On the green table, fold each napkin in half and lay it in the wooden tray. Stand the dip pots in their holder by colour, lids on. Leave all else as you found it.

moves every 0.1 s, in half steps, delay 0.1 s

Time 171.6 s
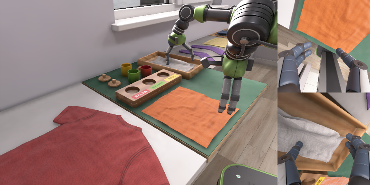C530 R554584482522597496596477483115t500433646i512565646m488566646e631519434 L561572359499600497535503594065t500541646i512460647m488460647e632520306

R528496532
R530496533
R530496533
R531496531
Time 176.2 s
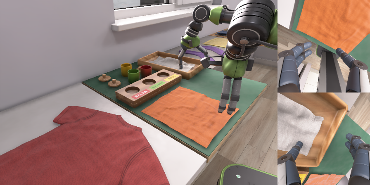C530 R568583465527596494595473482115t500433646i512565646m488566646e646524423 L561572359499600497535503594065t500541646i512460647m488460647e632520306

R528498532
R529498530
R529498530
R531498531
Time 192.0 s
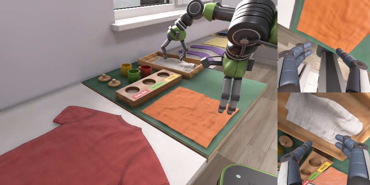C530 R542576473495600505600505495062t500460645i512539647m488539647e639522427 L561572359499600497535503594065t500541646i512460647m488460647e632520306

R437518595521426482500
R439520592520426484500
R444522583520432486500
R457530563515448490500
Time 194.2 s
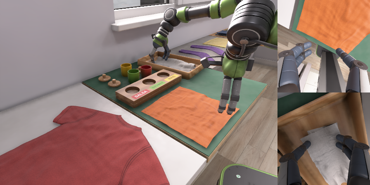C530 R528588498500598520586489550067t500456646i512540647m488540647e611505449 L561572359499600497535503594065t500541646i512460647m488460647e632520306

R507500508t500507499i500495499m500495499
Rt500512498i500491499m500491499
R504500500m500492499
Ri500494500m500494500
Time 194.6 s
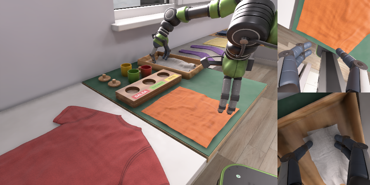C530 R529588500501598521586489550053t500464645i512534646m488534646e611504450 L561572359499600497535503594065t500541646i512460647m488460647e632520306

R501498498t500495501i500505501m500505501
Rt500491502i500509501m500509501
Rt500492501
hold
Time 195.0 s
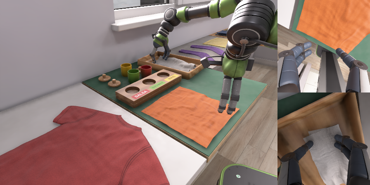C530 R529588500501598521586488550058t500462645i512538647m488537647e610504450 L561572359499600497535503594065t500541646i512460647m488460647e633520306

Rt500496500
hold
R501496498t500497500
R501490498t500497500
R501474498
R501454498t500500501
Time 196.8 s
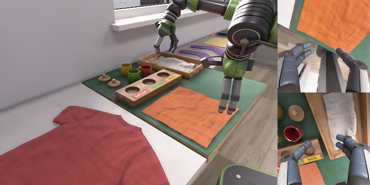C530 R531566461501599515581490558065t500458645i512540647m488540647e624517430 L561572359499600497535503594065t500541646i512460647m488460647e632520306

R490502338486484497500
R489504340485484498500
R489506345487486499500
R491510353489488499500
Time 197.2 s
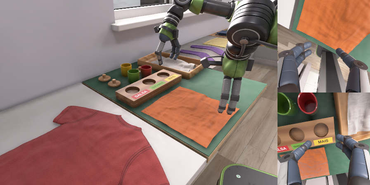C530 R529566436502600508576493565065t500458645i512540647m488540647e625518424 L561572359499600497535503594065t500541646i512460647m488460647e632520306

R494514368
R498518382496494500500
R500520394
R501520404
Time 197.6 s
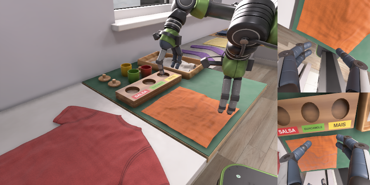C530 R528568414502600504572496569065t500458645i512540647m488540647e625519418 L561572359499600497535503594065t500541646i512460647m488460647e632520306

R502518423
R502512444
R503506467
hold
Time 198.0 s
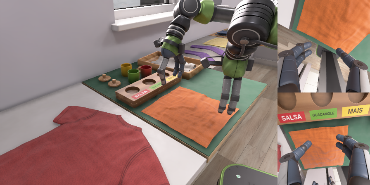C530 R528572401502600503571496570065t500458645i512540647m488540647e625519415 L561572359499600497535503594065t500541646i512460647m488460647e632520306

hold
R503500499
hold
hold
R502510501 L503510499
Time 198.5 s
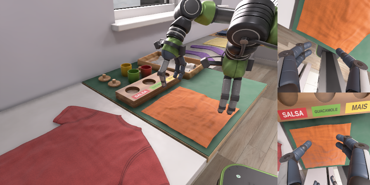C530 R528572399502600503571496570065t500458645i512540647m488540647e625519414 L561572359499600497535503594065t500541646i512460647m488460647e632520306

R502522501 L503522499
R502546501498502499500 L503546499
R502566501 L500566500502500501500
R502576501 L500576500
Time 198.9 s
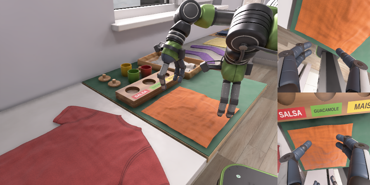C530 R528576399503600502572496570065t500458645i512540647m488540647e625519414 L561576359499600497535503593065t500541646i512460647m488460647e632520306

R502576501499500502500 L500574500
R502562501 L501560498
R503546499 L501546498
R502530501 L501532498
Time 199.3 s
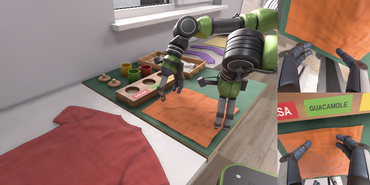C530 R528588399503600502572497570065t500458645i512540647m488540647e624518414 L561588359499600498535503594065t500541646i512460647m488460647e632520306

R500520500 L502520501
L502512501
hold
hold
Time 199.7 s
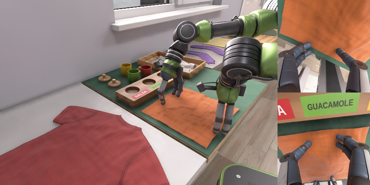C530 R527591399502600502572497570064t500459645i512540647m488540647e624518414 L561591359499600498535502594064t500541645i512460647m488460647e631520306

hold
R505502503t500508500i500492500m500492500 L498502499t500492500i500508500m500508500
R508502502t500512500i500488500m500488500 L495500497t500488500i500512500m500512500
R511502504t500512500i500488500m500488500 L492500498t500488500i500512500m500512500
R511502504t500512500i500488500m500487500 L490500497t500502500i500513500m500512500
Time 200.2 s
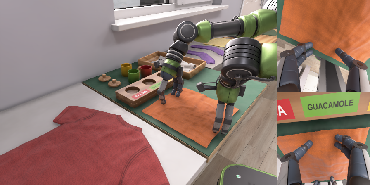C530 R528591399502600501572498570054t500463646i512535647m488534647e624518415 L560591359499600498535502593055t500538646i512466647m488466647e631520307

R513502505t500512500i500487500m500487500 L490502497i500513500m500512500
R513502505t500512500i500487500m500487500 L489502496i500513500m500512500
R512502507t500513500i500494500m500494500 L489502496t500492499i500504499m500503499
R512502507t500506500i500494500m500495500 L488500498t500475494i500511495m500511495
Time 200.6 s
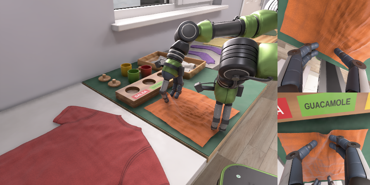C530 R529591399501600501572498570027t500475646i512520647m488519647e625519415 L559591359499600498535502593040t500537645i512480647m488480647e630520308

R512502507498500499500t500506500 L489500499t500462487i500519490m500519491
R513504505t500512495i500489496m500489496 L489500499500498500500t500465485i500522489m500523490
R513504505t500523489i500482492m500482492 L492498498t500478490i500518493m500518493
R513502505t500521490i500483493m500483493 L492498498t500515510i500489507m500489507
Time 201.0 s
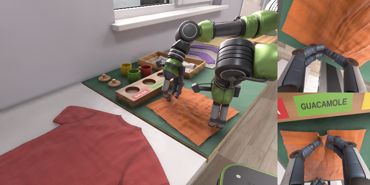C530 R530591400502600501572498570012t500484645i512513646m488513646e627519415 L557591358499600498535502594000t500504635i512497639m488497640e629521309

Rt500507497i500494498m500493498 L494498499t500514511
Rt500501500i500498500m500497500 Lt500512508i500492505m500492505
Rt500499502i500500501m500499501 Lt500492497i500507498m500507498
Rt500497502i500502501m500501501 Lt500501500i500499500m500499500
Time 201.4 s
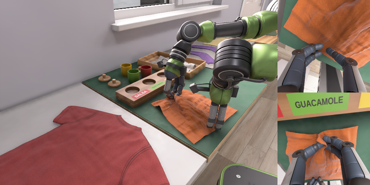C530 R531591401502600501572498570000t500493641i512506644m488506644e628520415 L555591358499600498535502594010t500515645i512489646m488488646e628521310

Rt500497502i500502501 Lt500502501i500496501m500496501
Rm500502501 Lt500505503
Rt500497501i500502501
Rm500502501 Li500498501
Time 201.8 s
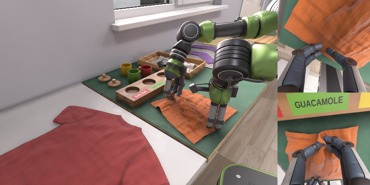C530 R531591401502600501572498570000t500490643i512508645m488507645e628520415 L555591358499600498535502594009t500514644i512488646m488488646e628521310

Rt500497501i500502501
R503498502 L498500499t500502501
R505498503502500501500 L494500499
R509500505t500498501 L490500497
R510500503 L488502498500500500500t500502501
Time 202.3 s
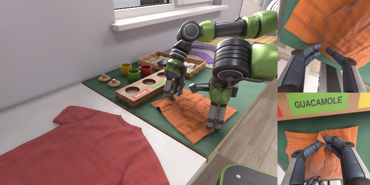C530 R531591401502600501572498570004t500488644i512509646m488508646e628520415 L555591358499600498535502594011t500514645i512486647m488487646e628521310

R510500503m500501501 L488502498
R511500504 L488502498
R510502506m500501500 L488502498500500500500
R509502505499500502500 L489502499
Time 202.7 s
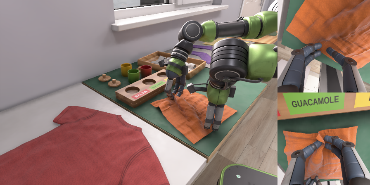C530 R532591401501600501572498570006t500486645i512510646m488509647e629520415 L553591358500600498535502594013t500516646i512486647m488486646e627522311

hold
hold
Lt500499500
L498502499
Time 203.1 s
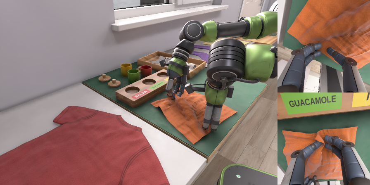C530 R533591402500600501572499570007t500485645i512510646m488509646e631520416 L552591358500600499535501594013t500516646i512486647m488486646e625522312

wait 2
R508502502t500504499i500499500m500498500 L496502500t500494500i500505500m500505500
R510502503t500514494i500491496m500490496 L492502498
R510502506t500524487i500482491m500482491 L488502498t500499500i500506500m500505500
R509500505t500528482i500478488m500478487 L487502495t500501499i500506500m500505500
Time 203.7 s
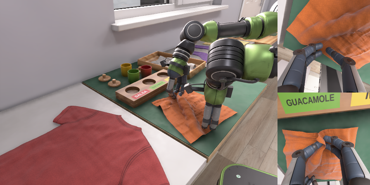C530 R534591402501600501572499570001t500489644i512508645m488507646e631521416 L551591358500600499535501594008t500514646i512489647m488489647e625522312

R507498504t500525484m500479488 L490502497i500506500m500505500
R504496500 Li500506500m500505500
R503492499 L498496499i500506500m500505500
R502488501 L500490500m500505500
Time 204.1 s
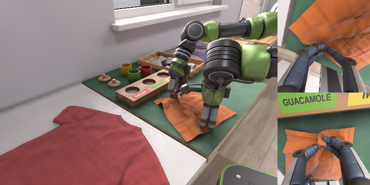C530 R535591403501600501572499570000t500493642i512504643m488505644e632521416 L550591357500600499535501594002t500515645i512496647m488495647e624522312

R502478501 L502480501t500488495i500510495m500509496
R502468501 L503470499t500475488i500518489m500518490
R502460501 L503462499t500469480i500523484m500523484
R503460499 L503460499t500474483i500521486m500520486
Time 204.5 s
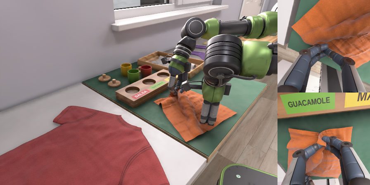C530 R535588403501600501572499570000t500494642i512504643m488505644e633521416 L549588357500600498535502594000t500507642i512503644m488502644e624522312

R503466499 L502466501t500477485i500518488m500518488
R503476499 L502476501t500480487i500516489
Lt500482489i500514490m500514491
Lt500487493i500509494m500510494
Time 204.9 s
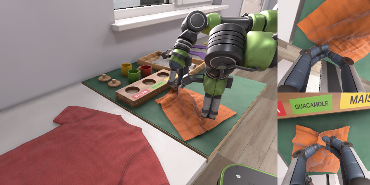C530 R535583403501600501572499570000t500494642i512504643m488505644e633521416 L550583357499600498535502594000t500503640i512505643m488504643e625522312

Lt500493496i500504497m500505497
Lt500499499i500500499m500500499
Lt500505502i500496502m500496502
R500498500 Lt500508504i500494503m500494503
Lt500508503
Li500495502
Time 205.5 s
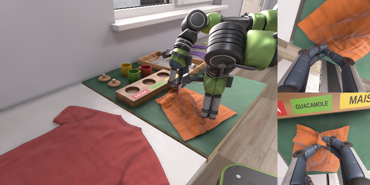C530 R535583403501600501572499570000t500494642i512504643m488505644e634521416 L550583357500600498535502594000t500505641i512501644m488501645e625522312

hold
L502498501t500496498i500503498m500503498
Lt500483491i500513492m500513492
Lt500504502i500497501m500497501
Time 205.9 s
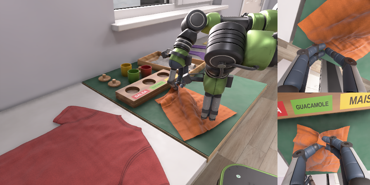C530 R535583403501600501572499570000t500494642i512504643m488505644e633521416 L549583357500600498535502594000t500511643i512497646m488497646e625522312

Lt500505504
Li500495503
Lt500501502m500498501
Lt500497500
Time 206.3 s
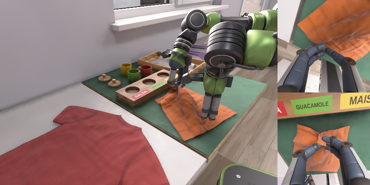C530 R535583403501600501572499570000t500494642i512504643m488505644e633521416 L549583357500600498535502594000t500512645i512495647m488495647e625522312

L503498502500504500500t500507500i500488500m500487500
L504498505500508500500t500516500i500479500m500479500
L504498509503520499500t500523501i500475500m500474500
L505498516503534499500t500524500i500474500m500474500
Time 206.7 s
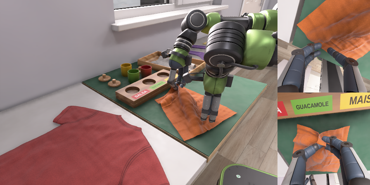C530 R535583403501600501572499570000t500494642i512504643m488505644e633521416 L550582358500600498537502593023t500521645i512482647m488482647e624522312

L506498522503546499500
L507498525503552499500i500489499
L508498523502548501500
L506498517500538500500
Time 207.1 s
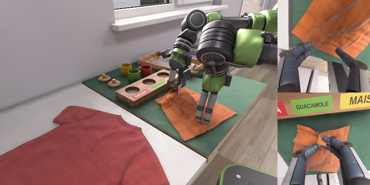C530 R535583403501600501572499570000t500494642i512504643m488505644e633521416 L550582361500600500558500582063t500541645i512461647m488461647e620523313

L505498512500526500500
L503498506
hold
hold
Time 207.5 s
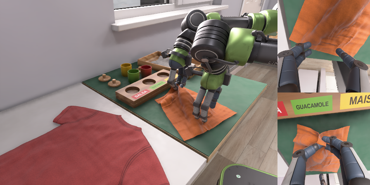C530 R535583403501600501572499570000t500494642i512504643m488505644e633521416 L551582363500600500569500573065t500542645i512459646m488460647e617524314

hold
L502508501
L502518501499500502500
L502530501497500501500
L502538501496500503500
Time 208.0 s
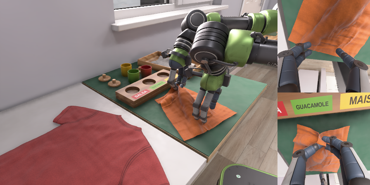C530 R535583403501600501572499570000t500494642i512504643m488505644e633521416 L551584363500600500569500572065t500542645i512459646m488460647e617524314

L502538501
L503534499
L503524499
L503516499
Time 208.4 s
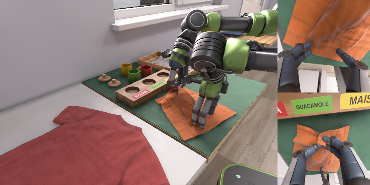C530 R535583403501600501572499570000t500494642i512504643m488505644e633521416 L551590363499600498569502572065t500542645i512459646m488460647e617524314

hold
hold
hold
L501502498t500496500i500504500m500504500
Lt500488500i500512500m500512500
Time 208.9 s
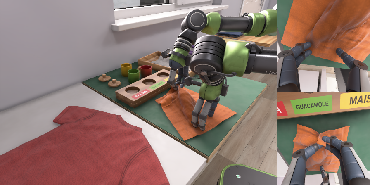C530 R535583403501600501572499570000t500494642i512504643m488505644e633521416 L551591363499600499569502572065t500541645i512460646m488460647e616524314

L499502497i500512500m500512500
Lt500501500i500512500m500512500
L497502496i500512500m500513500
Li500512500m500513500
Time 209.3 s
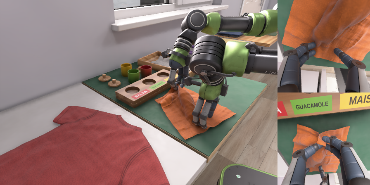C530 R535583403501600501572499570000t500494642i512504643m488505644e633521416 L551591363499600499569501572048t500536646i512471647m488471647e616524314

L499502497500500500500i500512500m500513499
Lt500485497i500507497m500510496
L501504498t500469492i500515493m500519492
Lt500460486i500522489m500524489
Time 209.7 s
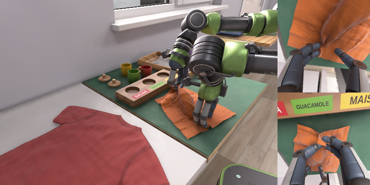C530 R535583403501600501572499570000t500494642i512504643m488505644e633521416 L550591362499600499569502572032t500533644i512485645m488484645e616524314

L499500497t500470487i500520491m500521491
Lt500482493i500516495m500516495
L499500497m500513496
L499498497i500513495m500514494
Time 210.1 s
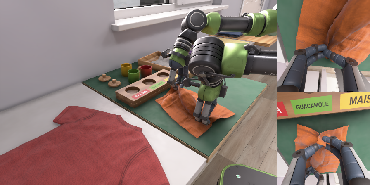C530 R535583403501600501572499570000t500494642i512504643m488505644e633521416 L550592362499600499569502572000t500505636i512499640m488499640e616524314

L499498497t500490497i500513495m500511496
Lt500493499i500510497m500508498
L499500497t500497500i500506498m500505499
Lt500500502i500504499m500502500
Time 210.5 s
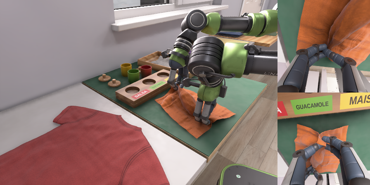C530 R535583403501600501572499570000t500494642i512504643m488505644e633521416 L549591362499600499569502572000t500506639i512500643m488501642e616524314

L499502497t500503503i500502501m500501501
Lt500505503i500500501m500499501
L501502498t500505503i500500501m500499501
Lt500506503i500499501m500499501
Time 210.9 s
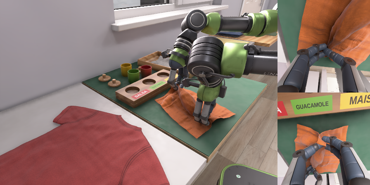C530 R535583403501600501572499570000t500494642i512504643m488505644e633521416 L549591361499600499569502572000t500508641i512499644m488500644e616524315

Lt500506503m500498501
Li500499501
Lt500505503i500488501m500487501
Lt500506504i500486502m500488502
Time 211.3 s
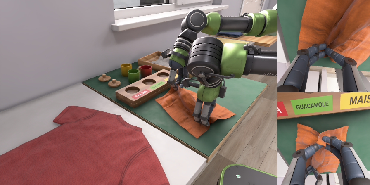C530 R535583403501600501572499570000t500494642i512504643m488505644e633521416 L549591361499600499569502572000t500511643i512498645m488498645e616524315

Li500485501
Lt500506503i500489501m500494501
L502498501m500495501
Lt500506502i500501500
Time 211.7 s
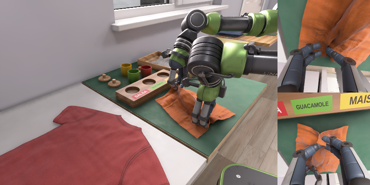C530 R535583403501600501572499570000t500494642i512504643m488505644e633521416 L549591361499600499569502572011t500513645i512482647m488487646e616524315

L502500501t500506502i500504500
Lm500501500
hold
Lt500500501i500502500m500502500
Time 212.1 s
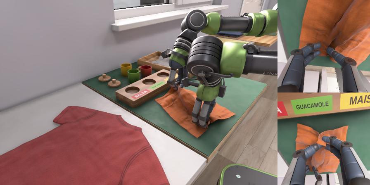C530 R535583403501600501572499570000t500494642i512504643m488505644e633521416 L549591361499600499569502572013t500515646i512485647m488485647e615524315

L504502497t500494500i500505500m500506500
L505504496t500493499i500505500
L503506495500500500500t500492499i500505500m500506500
Lt500493499i500505500m500506500
Lt500493500i500505500m500506500
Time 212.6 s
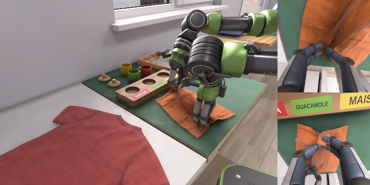C530 R535583403501600501572499570000t500494642i512504643m488505644e633521416 L549591361499600499569501572004t500511646i512490647m488491647e616524315

L501504494t500493499i500505500m500506499
L501502494t500492499i500506500m500506499
L500498496i500506500
L502488497t500489495i500507497m500507497
